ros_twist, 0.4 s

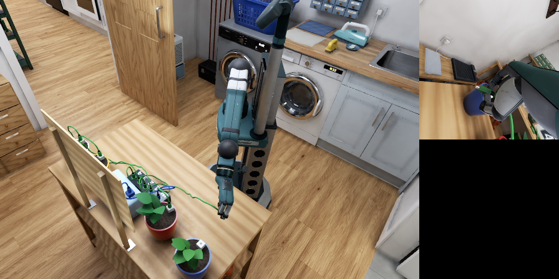R 127 710 168, 20 34 -92, -13 94 32, 3, tips 18 33 107, 18 58 108, 7 44 64. Base. Camera 170 1245 1038, 1 -73 -69, -100 -6 4

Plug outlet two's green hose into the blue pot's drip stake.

twist: {linear: {x: 0.034, y: 0.054, z: 0.053}, angular: {x: 0.02, y: -0.58, z: 0.37}}
gripper: {position: 0.000}
thumb: {thumb_x: 0.000, thumb_y: 0.000, thumb_z: 0.000}
index: {index_x: 0.000, index_y: 0.000, index_z: 0.000}
middle: {middle_x: 0.000, middle_y: 0.002, middle_z: -0.003}
cmd_vel: {linear: {x: 0.000, y: 0.000}, angular: {z: 0.000}}
